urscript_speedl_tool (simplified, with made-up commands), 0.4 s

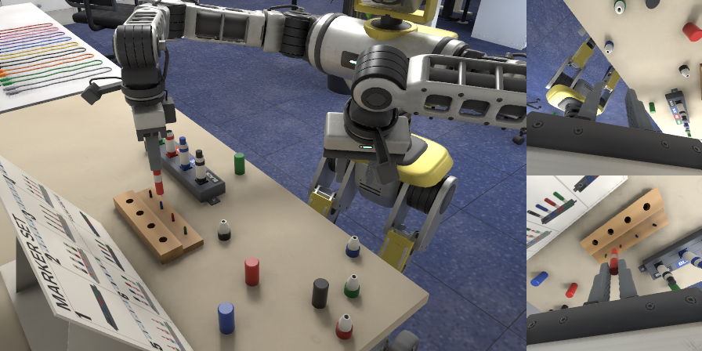R -193 428 660, 0 100 0, -31 0 95, 13. L 148 391 565, 4 92 38, -99 0 11, 35. Base. Camera 601, 0 57 82, 100 -1 0

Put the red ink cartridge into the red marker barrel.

right: speedl(in_tool([-0.043, 0.220, -0.034, 0.00, 0.00, 0.00]), a=5)
right: rq_move(239)
left: speedl(in_tool([0.000, 0.000, 0.000, 0.00, 0.00, 0.00]), a=5)
left: rq_move(173)
set_base([0.000, 0.000, 0.000])
